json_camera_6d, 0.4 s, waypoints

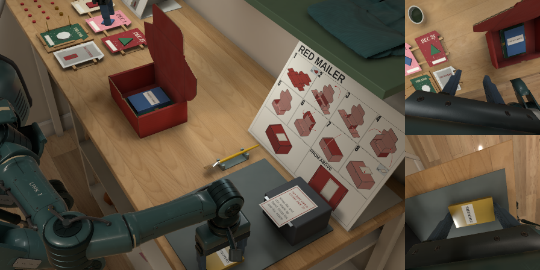R 44 278 1089, 0 73 68, -88 32 -34, 89. L -285 -362 1463, 7 70 71, -2 71 -70, 50. Base. Camera 965, 0 -73 -68
{"right": {"position": [0.044, 0.278, 1.089], "rotation": [0.469, 0.603, -0.646, -0.883, 0.319, -0.344], "gripper": 0.089}, "left": {"position": [-0.285, -0.362, 1.463], "rotation": [0.998, -0.035, -0.058, -0.016, 0.710, -0.704], "gripper": 0.050}, "base": [0.000, 0.000, 0.000]}

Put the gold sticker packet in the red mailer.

{"right": {"position": [0.031, 0.201, 1.073], "rotation": [0.581, 0.558, -0.593, -0.814, 0.403, -0.419], "gripper": 0.087}, "left": {"position": [-0.285, -0.362, 1.463], "rotation": [0.998, -0.035, -0.058, -0.016, 0.711, -0.703], "gripper": 0.050}, "base": [0.000, 0.000, 0.000]}
